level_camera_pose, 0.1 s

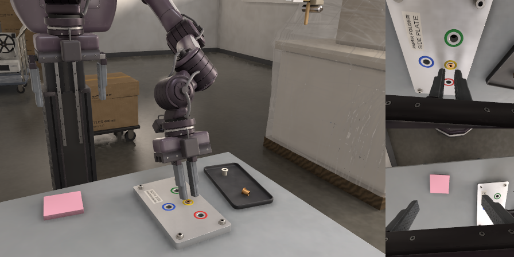R -235 191 668, 0 100 0, 87 0 49, 110. L 2 378 628, 17 94 -30, 87 0 49, 15. Camera 421, 1 35 94, 100 -3 0
R441548417500600500587500549110 L501595407517594470587500549015

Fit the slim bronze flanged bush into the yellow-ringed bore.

L501595407517594470587500549000
